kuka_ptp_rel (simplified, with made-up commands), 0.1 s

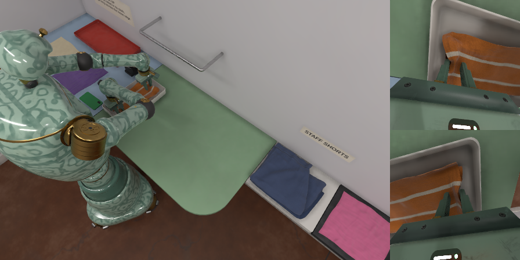R joints 65 -6 -101 83 91 -96 34, 316 103 29, -1 0 -100, -100 0 1, 24. L joints 62 11 -69 56 86 -98 -20, 548 110 31, 0 0 -100, -100 0 0, 26. Torso joints 379. Base. Camera 11 -737 1129, 38 33 -86, 65 -76 -1

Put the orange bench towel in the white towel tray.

L: PTP_REL {A1 0.01, A2 -0.07, A3 0.01, A4 -0.18, A5 -0.04, A6 0.08, A7 -0.13}
